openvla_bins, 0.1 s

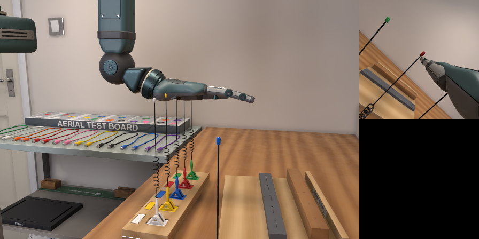R 63 19 746, 46 88 6, 86 -43 -29, 30, tips 55 104 75, 27 143 97, 4 153 102. Base. Camera 342, -1 -98 -19

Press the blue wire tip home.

127 131 129 128 128 128 80 128 128 128 128 128 128 128 128 128 128 128 128
